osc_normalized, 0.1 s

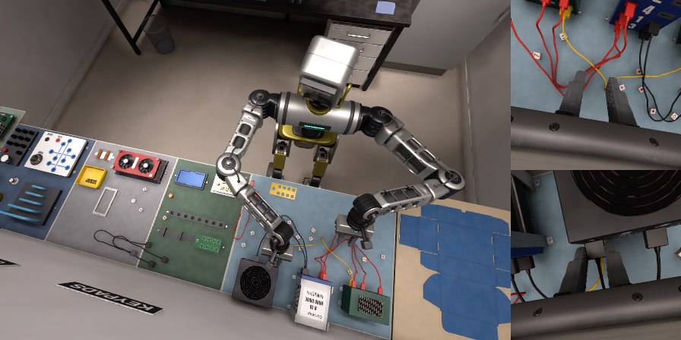R 611 -55 946, 45 -1 -89, -2 -100 0, 23. L 492 176 1040, 45 0 -89, -1 -100 -1, 28. Base. Camera 597 -85 1935, -33 -12 -94, -21 98 -5

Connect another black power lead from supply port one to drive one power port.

[0.004, -0.001, 0.000, 0.000, 0.000, 0.000, 1.00, 0.000, 0.000, 0.000, 0.000, 0.000, 0.000, 0.50, 0.000, 0.000, 0.000]
